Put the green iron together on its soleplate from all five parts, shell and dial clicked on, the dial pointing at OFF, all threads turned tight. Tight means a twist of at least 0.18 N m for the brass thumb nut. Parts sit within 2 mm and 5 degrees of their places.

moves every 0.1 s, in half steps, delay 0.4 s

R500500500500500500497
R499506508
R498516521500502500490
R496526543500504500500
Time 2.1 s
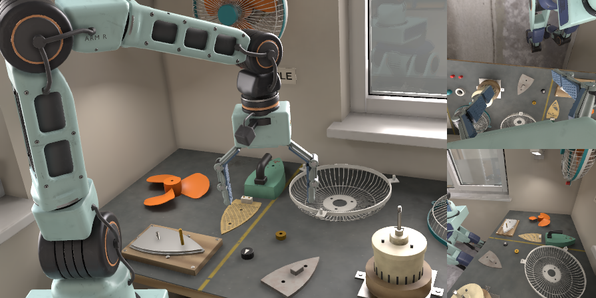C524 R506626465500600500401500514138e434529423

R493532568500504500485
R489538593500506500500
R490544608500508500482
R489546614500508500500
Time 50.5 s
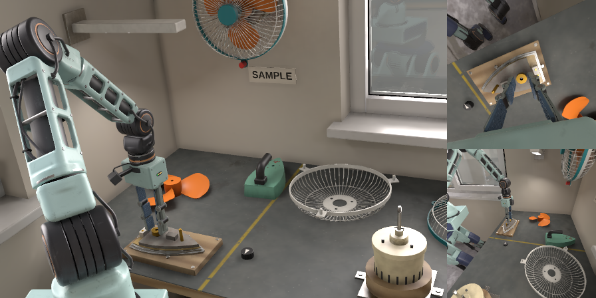C524 R437679544501600500419501559034e407548487

R500500500500384500500
R501500498498382499500
R500500500498384499500
R500500500500386500500
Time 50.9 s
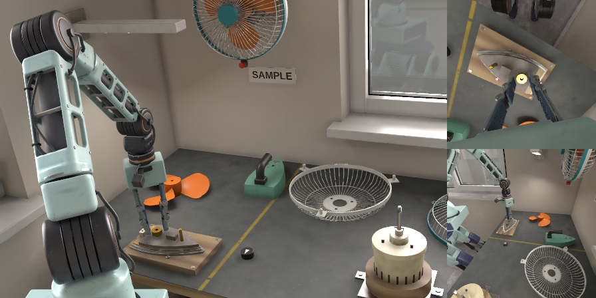C524 R437679544501600500406501467034e416545486

R500500500500386500500
R500500500498384499500e529500497
R500500500498384499500
R500502500500384500500
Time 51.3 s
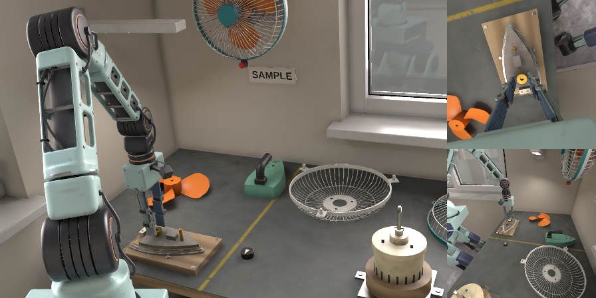C524 R437679544501600500456501410034e423544486

R502502501500388500500
R500506500498400499500
R500508500498422499487
R500506500499456502500
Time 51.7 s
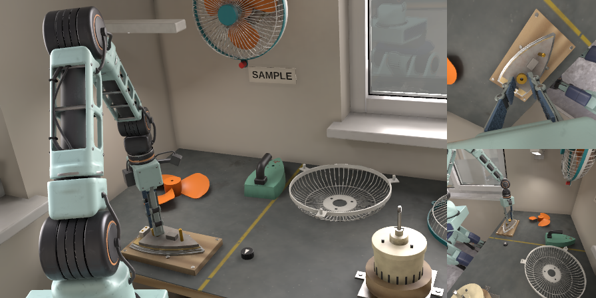C524 R437679544501600500549500413034e430544485

R500502500499484502500
R501502498500498500500
hold
R501502498500502500492
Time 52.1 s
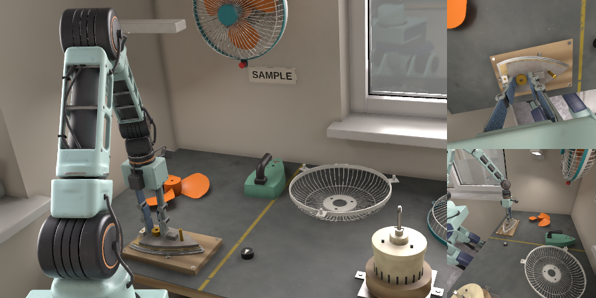C524 R437680544501600500592499462028e437544485

R501502498500506500500
R501502498500532500500e482498502
R501502498500564500500
R501502498500592500500
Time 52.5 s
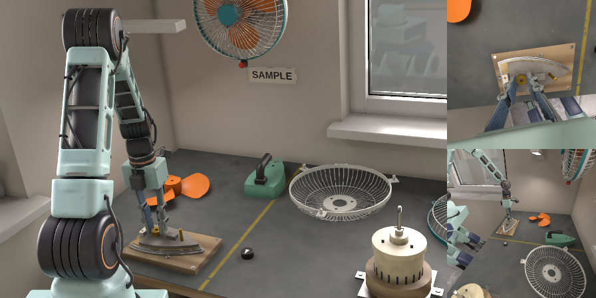C524 R436680544501600500593499465026e438545485

R501502498500612500500
R500502500500618500500
R500502500502620501500
R500502500502618501500e460502504
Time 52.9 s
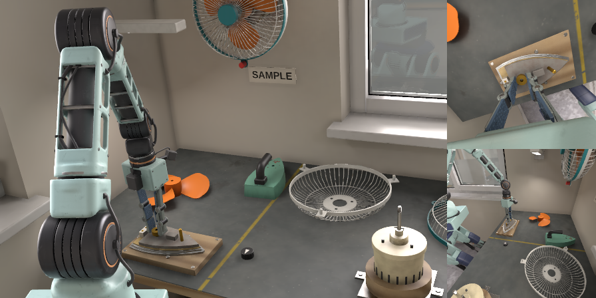C524 R437680544501600500583500444026e435544485

R500502500500618500500
R499502502500620500500
R499502502500618500500
R499502502500618500500
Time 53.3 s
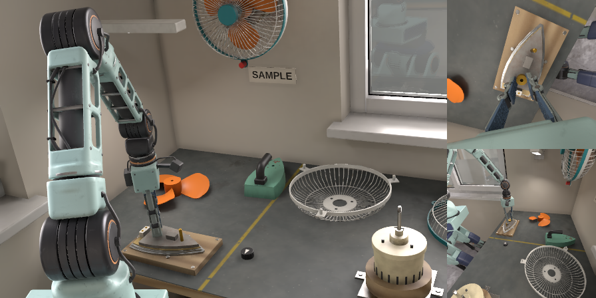C524 R437680544501600500512500401026e428544486

R499502502500620500500e457510505
R499502502500618500500
R501502503500618500500
R501502503500618500500
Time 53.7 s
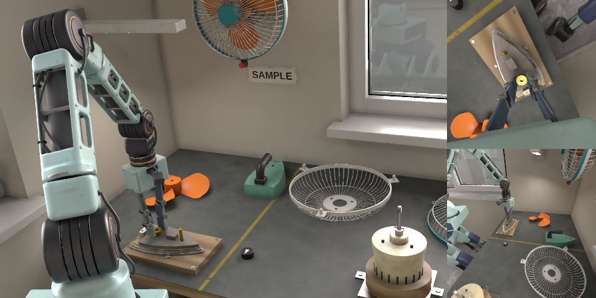C524 R437680543500600500423500436026e420545487

R501502503501618498500e453516505
R501502503501620498500
R501502503501620498500
R503502503501620498500
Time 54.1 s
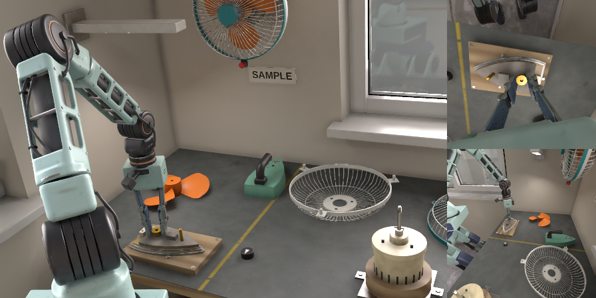C524 R437680543500600500400500508026e412547487

R503502503501620498500e450526506
R504502501501620498500
R504502501501620498500
R504502501501620498500e450534508
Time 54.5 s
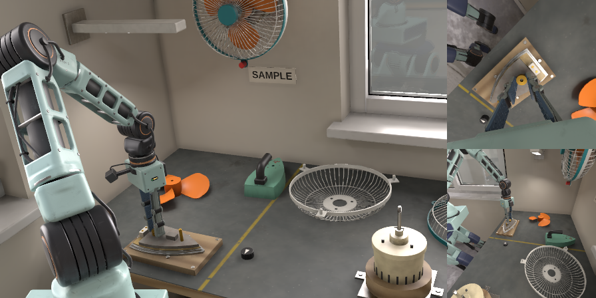C524 R437680543500600500452500588026e403550488

R504502501499616497500
R500502500500602500500
R499502502500582500504
R502502501500550500500
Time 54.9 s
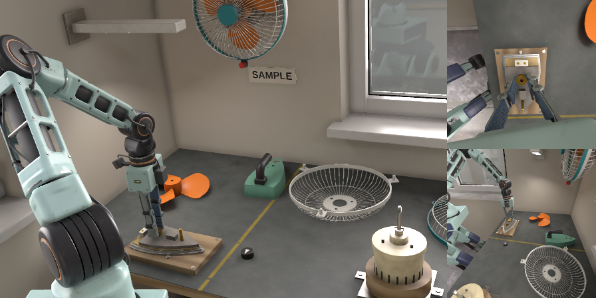C524 R437680544500600500538500593026e394556489

hold
hold
hold
hold
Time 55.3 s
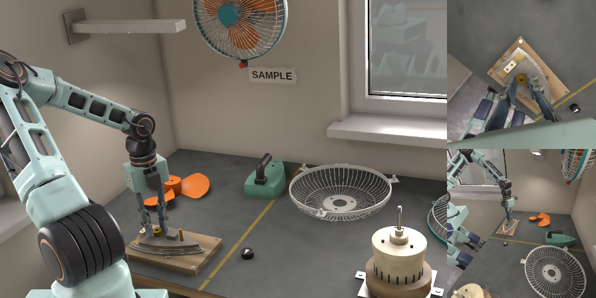C524 R437680544500600500587500549026e386561491

R502500501501528498500e485514500
R502500501501552498500
R499500502501554498500
R501500503500546500500
R502502501500536500500
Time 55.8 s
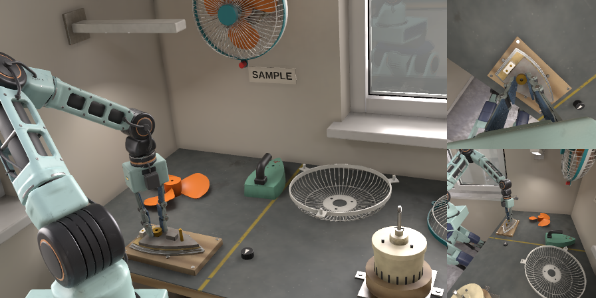C524 R437680544500600500589500546026e386562491

R502502501500526500500
hold
hold
hold
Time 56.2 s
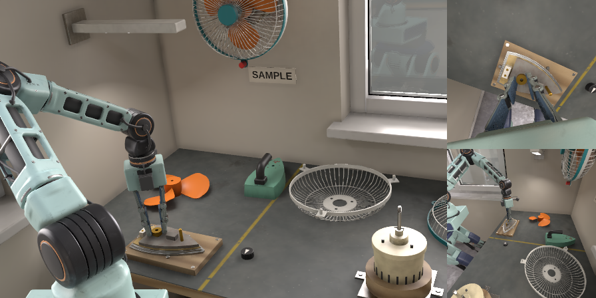C524 R437680544501600500599499516026e382566491

R500500500501502498510
R500500500501502498508
R500500500500500500500
hold
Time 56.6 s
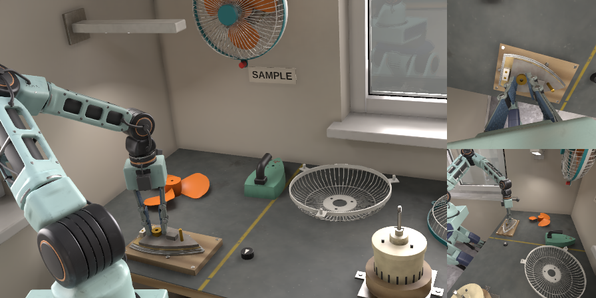C524 R437680544500600500600500501026e381567491

R500494500
R502478501500498500500
R510468508503490499500
R522466520503478497500
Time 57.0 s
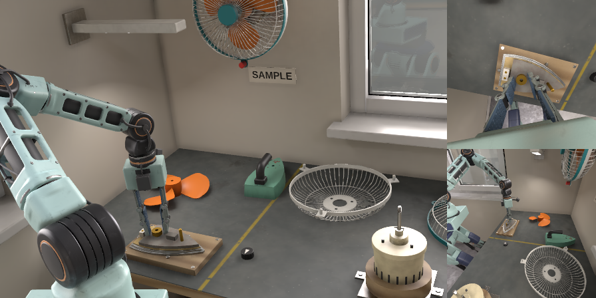C524 R437680544501600500600499501034e381567491

R538468534506460496504e528488511
R557468551509438495500e546486520
R572472563510426491506
R581474568509418488500
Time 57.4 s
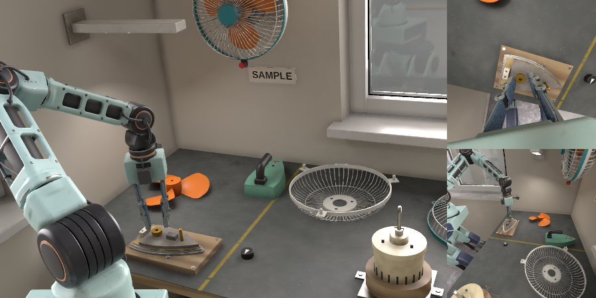C524 R439675545501600501600499506034e382564490

R583474574510414487503
R583474574511414483500
R582476571510414480500
R582476571509414478503e566504524
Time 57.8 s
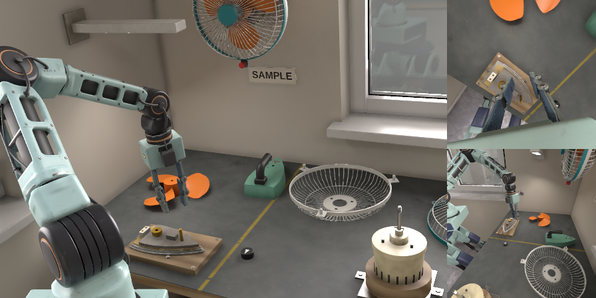C524 R449669555504600507590493543041e391562494

R583478574507414477506
R581482573506416474500
R583484574507416472500
R584488572505416470500
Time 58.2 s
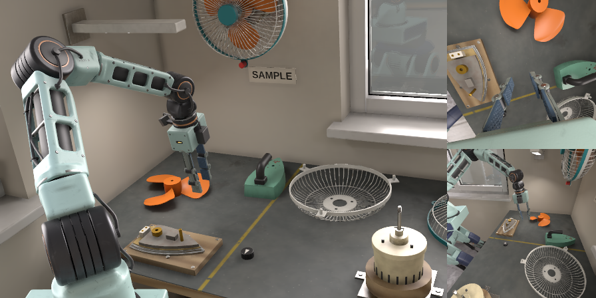C524 R467664570508598517544481588044e407560500

R583492574504416467500
R583496574503418465500
R576502569502424467503
R568508561502432468500e558546521
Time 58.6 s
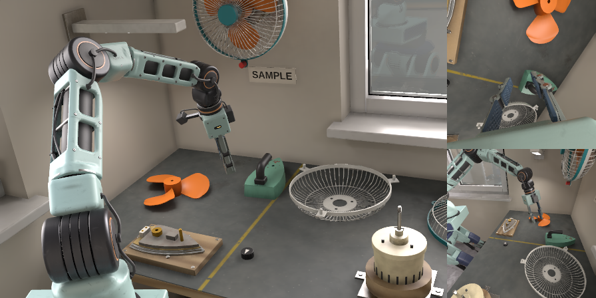C524 R485660586513596527480476595050e422563505

R554512547502448473500e543542517
R534514533501464481500e531530510
R517510517502482490500
R506504507502494494500
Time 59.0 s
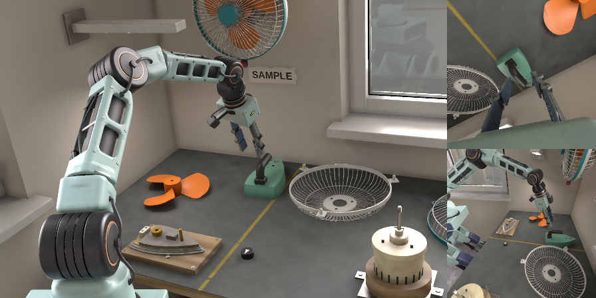C524 R505659603517591537421490560053e439571510

R499502502501498498500
R497500501
hold
hold
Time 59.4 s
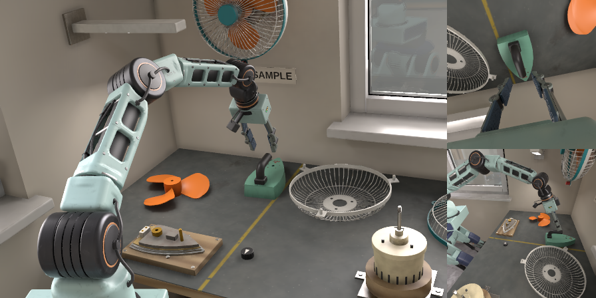C524 R512661609519589541409500541053e447578513

hold
R500512500
R500524500
R499536502
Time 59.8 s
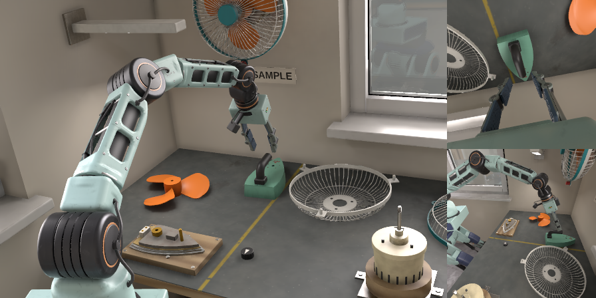C524 R512661609519589541408501540053e446578513

R499540502
R498542499
R500538500
R500526500
R500516500
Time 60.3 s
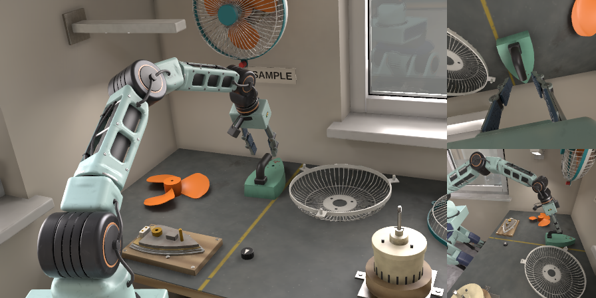C524 R512666609519589541408501540053e447579513

hold
R500502500
R500500500500502500461
hold
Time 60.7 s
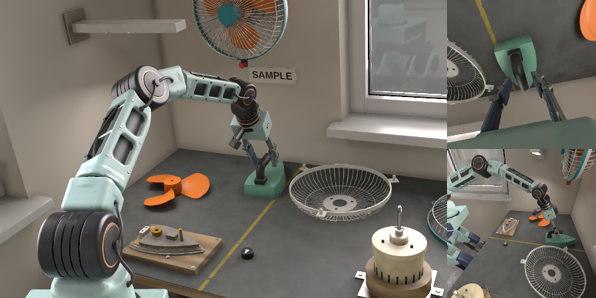C524 R512673609519589541408501540053e447582515

hold
hold
hold
hold
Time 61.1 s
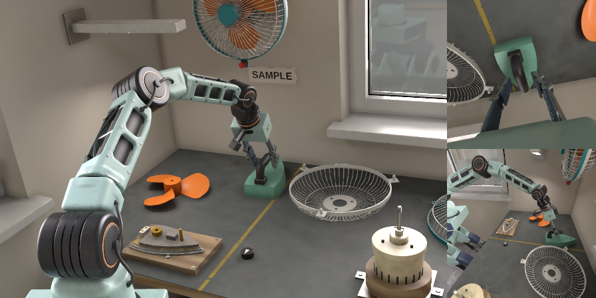C524 R512674609519589541409501541053e447583515

hold
hold
hold
hold
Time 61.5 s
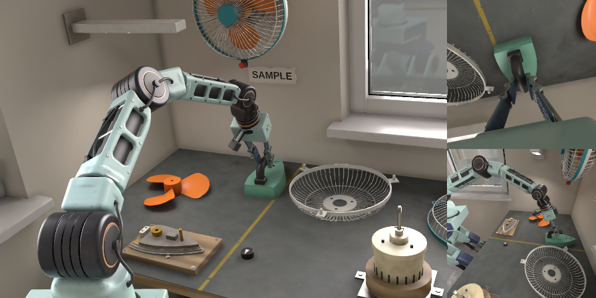C524 R512674609519589541409501541024e447583515

R499474497
R492448493499504502500
R476428480496514505500
R458430464493526506500
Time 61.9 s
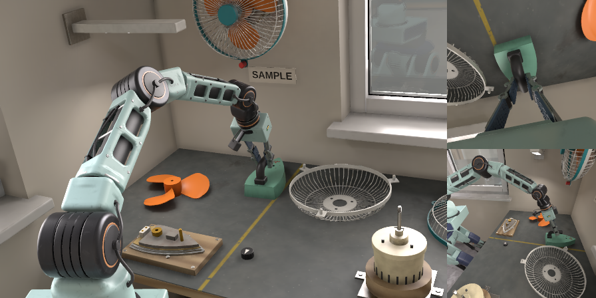C524 R512674609519589541409501541023e447583515

R439442448493538508500
R421456432492550510500
R410472422490556509500e390464478
R406484418488560508500
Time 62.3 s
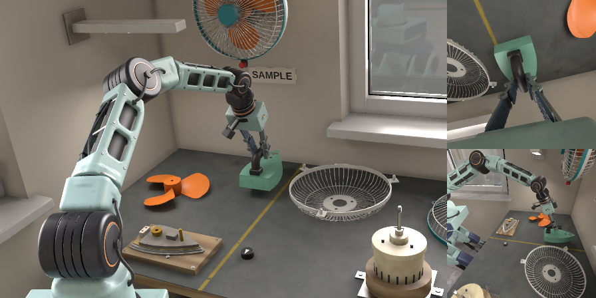C524 R508663606520590539412499547023e444577513

R406490416489562506500
R408490417490560503500
R406490416492562499500
R407486418493562497500e397506466
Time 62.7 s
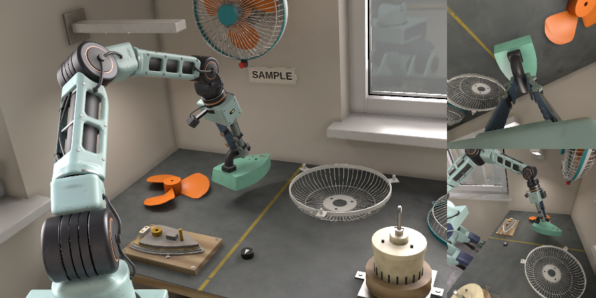C524 R491655592525593526435497576023e425566508

R407484418493562495500e401512463
R407480418495560491500e407516459
R406480418496560488500e408522455
R407484418496560488500e414526455
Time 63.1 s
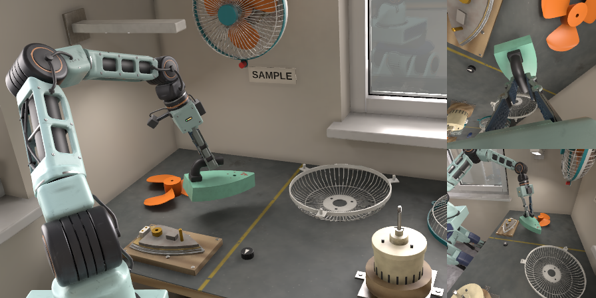C524 R474653576531595510469500595023e402563501

R417496426499554487500
R430508438499546487500
R449518456497532490500
R468524472498520493500
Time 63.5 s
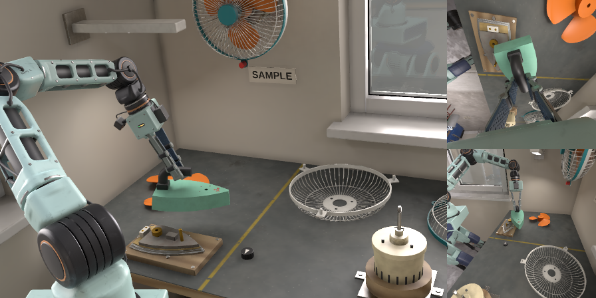C524 R451649557537592491518502598023e382566491

R488518487499510497500
R496506494
hold
hold
